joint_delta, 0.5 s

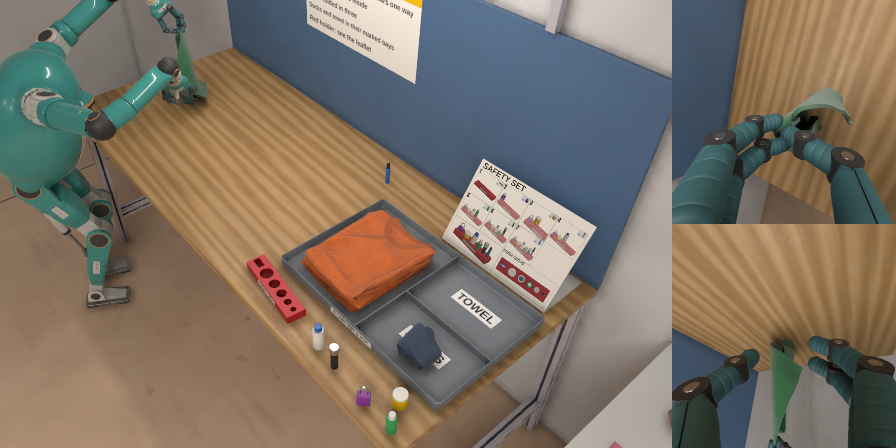R joints 99 81 -56 96 -57 76 42, 522 -188 259, 10 57 -81, -99 4 -9, 49, tips 0 -34 146, 12 32 147, -12 32 147. L joints 127 61 -65 95 -91 98 -87, 560 138 360, 47 1 -88, -75 -51 -41, 0, tips 0 5 143, 12 -9 146, -12 0 142. Torso joints 428. Base. Camera 535 -2306 1488, 19 71 -68, 96 -27 -1

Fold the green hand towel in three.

Rt500500500i500500500 Lt500485491i500516493m500506497 B500500500
